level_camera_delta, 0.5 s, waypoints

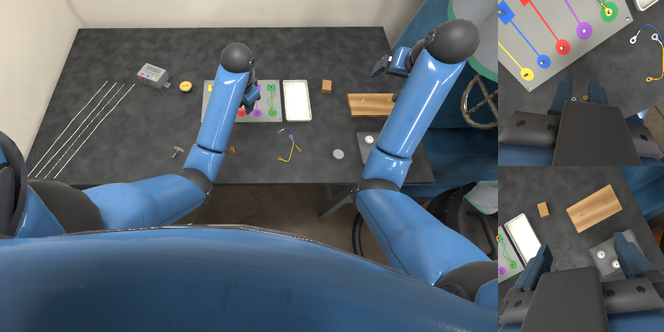R 391 497 480, 16 86 49, 95 0 -31, 94. L -11 635 487, 7 98 17, 71 7 -70, 25. Camera 762, 0 92 40, 100 0 0

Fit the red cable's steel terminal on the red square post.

R500500499 L460530480497410490499
